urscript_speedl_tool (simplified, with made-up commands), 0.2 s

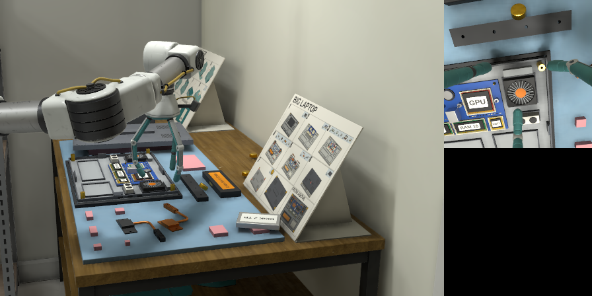R -144 488 1533, 0 100 0, -37 0 -93, 92, tips 0 -51 199, 48 27 199, -45 26 199. Base. Camera 553, 0 27 96, 100 -1 0

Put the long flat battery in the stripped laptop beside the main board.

speedl(in_tool([0.150, -0.148, -0.005, 0.01, 0.01, 1.38]), a=5)
rq_move(123)
set_thumb([0.000, 0.000, 0.000])
set_index([-0.005, -0.003, 0.001])
set_middle([0.000, 0.000, 0.000])
set_base([0.000, 0.000, 0.00])
